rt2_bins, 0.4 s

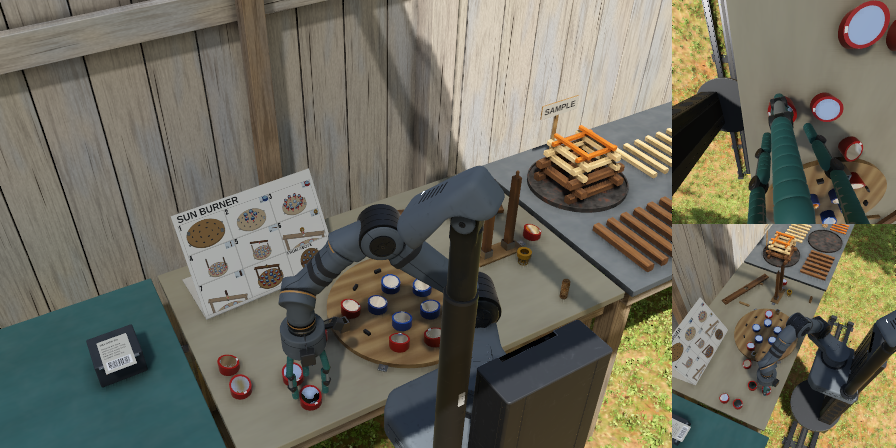R 360 259 62, 0 -1 -100, 73 69 -1, 67. Base. Camera -670 672 1409, 71 -35 -62, -47 -88 -4

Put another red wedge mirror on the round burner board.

0 128 128 126 128 128 128 122 128 128 128
